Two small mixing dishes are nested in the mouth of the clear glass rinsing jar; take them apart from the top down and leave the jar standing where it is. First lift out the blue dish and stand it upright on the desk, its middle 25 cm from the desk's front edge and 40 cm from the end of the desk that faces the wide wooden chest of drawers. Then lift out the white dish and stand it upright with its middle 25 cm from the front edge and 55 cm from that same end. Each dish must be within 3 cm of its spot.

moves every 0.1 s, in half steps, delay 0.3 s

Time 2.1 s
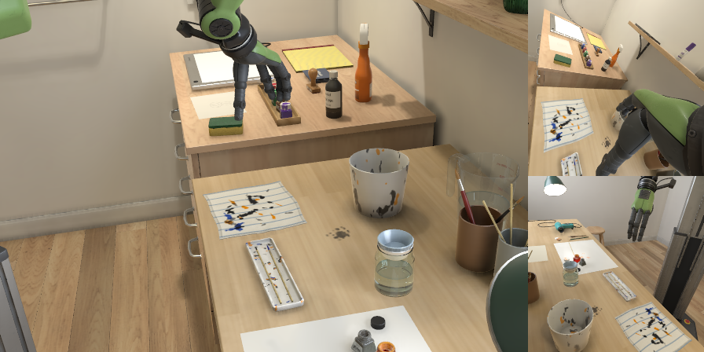C527 R492603522500600500557500582096t515488623i521606624m504606625r487607622e501495466

hold
Rm500498500
Ri498500500m500481499r500489501
Ri496500500m500456485r500458494
Ri495500500m502446462r502437467
Rm502461457r503451448
Ri498500500m502484470r502480459
Rr501497481
Rm500499494r500499493
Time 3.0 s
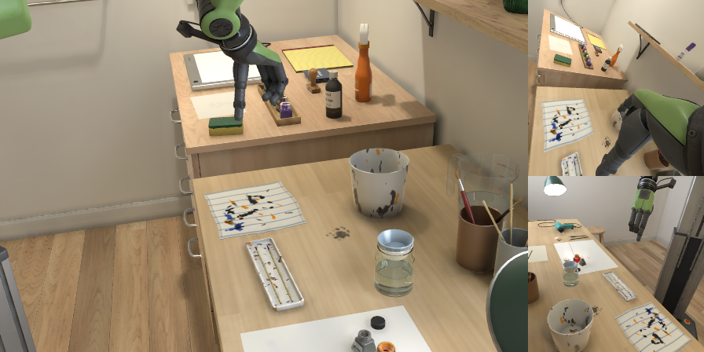C527 R492603522500600500557500582075t515488623i517605624m505552598r489549601e501495466

Rt500501500i500499500m500500496r500500495
R507504492t500509501i500491501
R520510482501502497500i500491501r500501498
R536518468504502494500t500508501i500492501
R549528453505504491500t500502501i500497501
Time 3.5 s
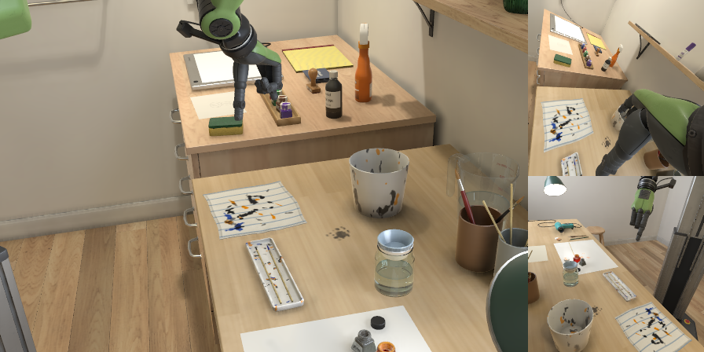C527 R492603522500600500557500582070t515489623i515604624m506544575r490540567e501495466

R553534444506506489500t500511501i500488501m500500498r500500499
R556536445507508486500t500503500i500498500m500500499r500500501
R556538450505508482500t500512501i500489501m500500499r500500499
R555542452504510480500t500497499i500505499m500500501r500500501
R557548456499512478500
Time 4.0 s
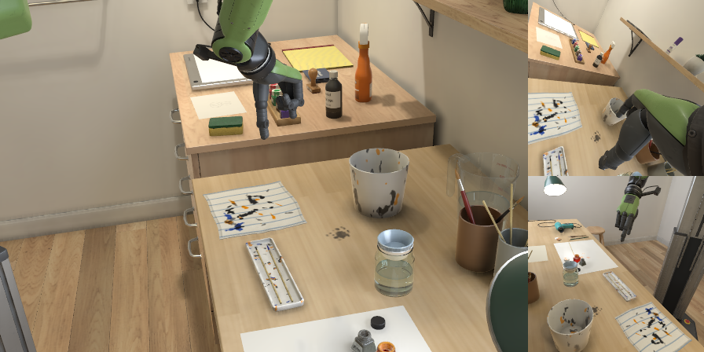C527 R503610512507600504559492580049t515503625i515588626m506544573r490540566e498509442

R559552457496514478500e416632442
R565556459490516478500e416636466
R568560462484520479500
R572566464479522483500r500500499
R576566469474522488500
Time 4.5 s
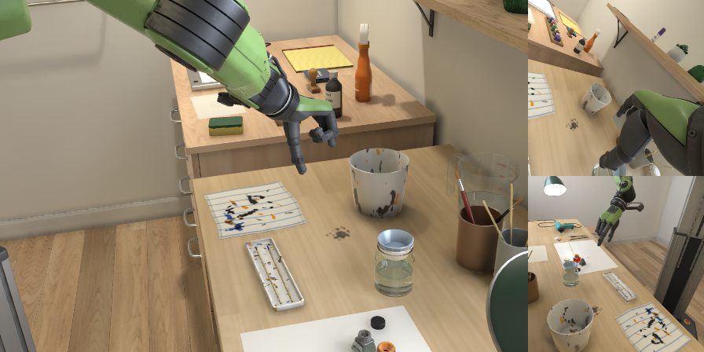C527 R519622500525597502565481573052t515501624i515593625m506544574r490540567e480540418

R578564473472522491500
R579560474471520498500
R570550476474516501500
R560538477479512503500
R544526480486508502500
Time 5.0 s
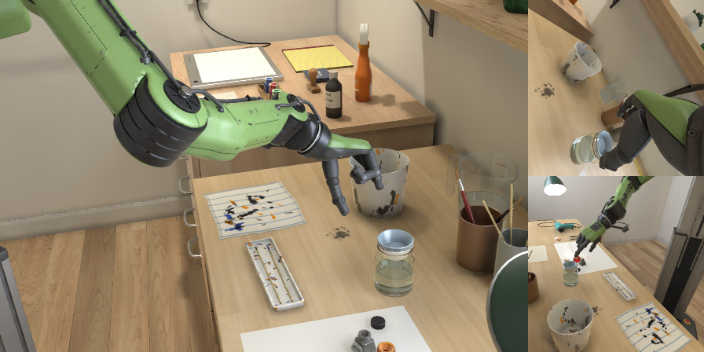C527 R538639490534591476576488563053t515501624i515593625m506544574r490540566e465571425

R528516485490504502500
R517508490494502501500
R511502495
R505500497498502501500
hold
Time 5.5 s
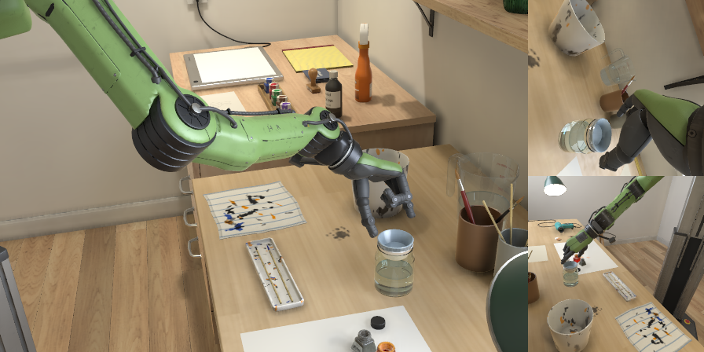C527 R549648484529587460582499558053t515501624i515593625m506544574r490540566e466580440

R500500500500500500500
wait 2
R499510498500496500500
R497520499500492500500
R497528499500490500500
R497528499500490500500
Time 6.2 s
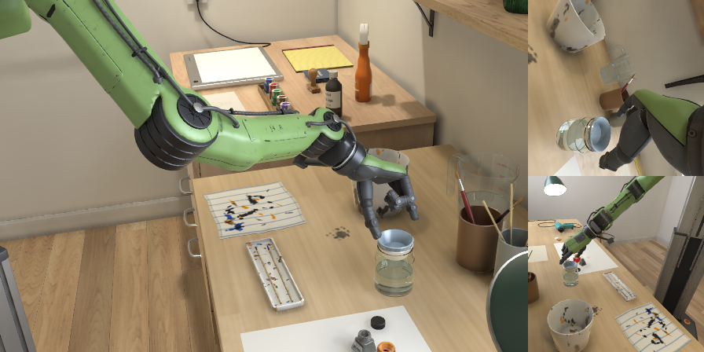C527 R550648484528587459582500557053t515501624i515593625m506544574r490540566e466581441

R498524501500490500500
R500516500
R500508500
hold
hold
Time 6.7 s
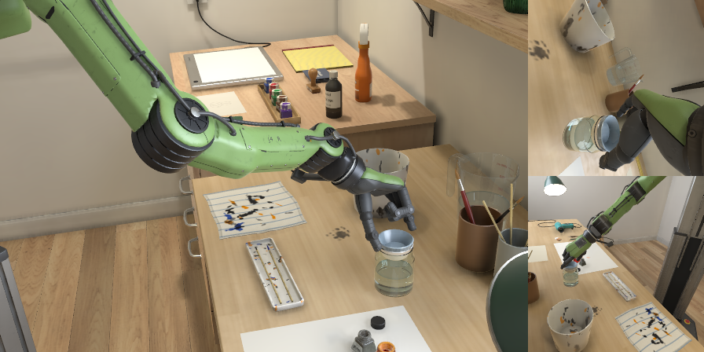C527 R550654483532587461577500564053t515501624i515593625m506544574r490540566e465582443

hold
Rt500506500i500493500
hold
Rt500506500i500494500
Rt500505500i500494500
Rt500505500i500494500
Rt500505500i500499500
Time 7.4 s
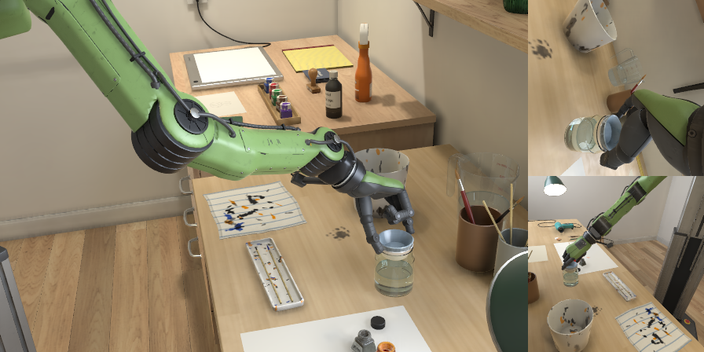C527 R550655483532587462577500564046t515505624i515587625m506544574r490540566e465583443

Rt500501500i500499500
Rt500505500i500494500m500500499
Rt500509500i500489500m500500497r500500497
R500500500500498500500t500511499i500487499
R500492500500502500500i501488499m500500497r500500497
R500478500500506500500t500512499i501488499m500500497r500500497
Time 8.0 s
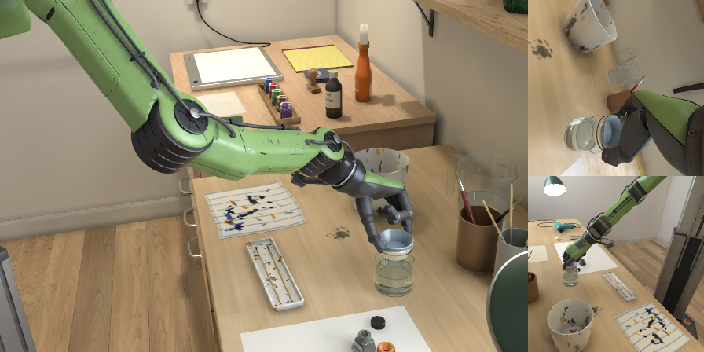C527 R550655483532587462577500564039t515509624i515584625m506544574r490540566e465583443

R500466500502510499500m500500497
R500462500502512499500m500500497r500500497
R500470500500510500500
R500486500498506501500t501513499m500500497r500501497
R500496500
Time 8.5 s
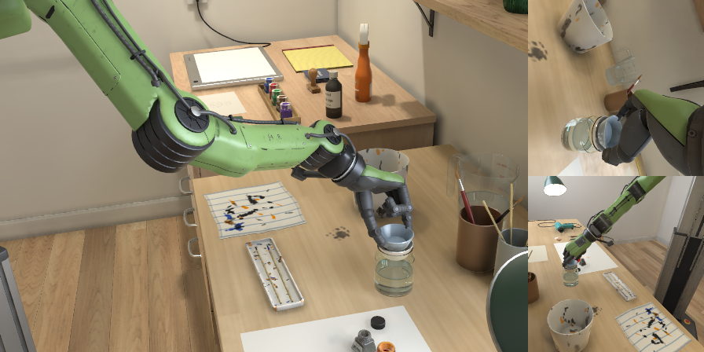C527 R550652483531587461579500561038t515510624i515581625m506544569r490540561e465581442

Rm500500497r500501498
hold
R491500509500496500500
R479500525500488500500m500501499r500501499
R462500546500478500500
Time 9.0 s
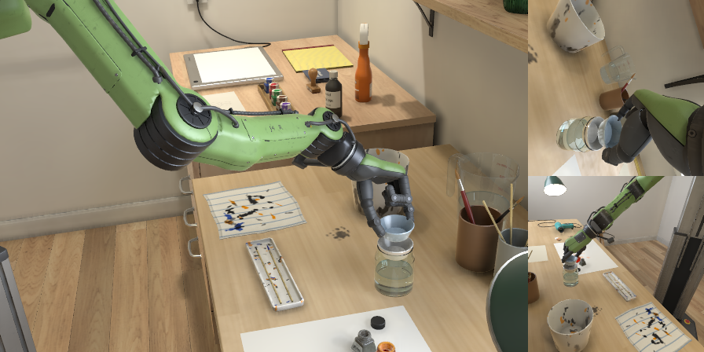C527 R550648483529587459582500557038t515510624i515582625m506544564r490541557e466580441

R445500567500468500500
R434500581502464499500
R429500588502464499500
R427502589500466500500
R428506591500468500500
